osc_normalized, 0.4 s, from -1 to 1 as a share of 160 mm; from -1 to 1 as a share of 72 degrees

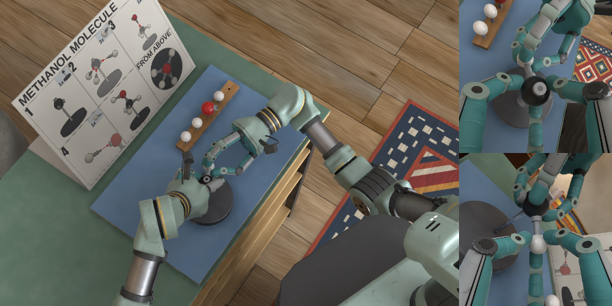R 532 58 95, -9 99 -14, 91 14 40, 17, tips 0 -13 145, 15 11 146, -15 10 146. L 495 96 116, 29 -64 -71, -36 -77 53, 30, tips 0 22 145, 20 -13 145, -20 -12 146. Base. Camera 35 392 1444, 34 -26 -91, -56 -83 3

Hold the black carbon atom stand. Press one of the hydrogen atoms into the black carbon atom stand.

[0.007, -0.013, 0.001, 0.000, 0.000, 0.000, 0.96, 0.000, -0.020, 0.016, 0.028, 0.024, 0.028, -0.037, 0.019, 0.031, -0.004, 0.004, 0.000, 0.000, 0.000, 0.000, 0.78, 0.000, 0.000, 0.000, 0.000, 0.000, 0.000, 0.000, 0.000, 0.000, 0.000, 0.000, 0.000]
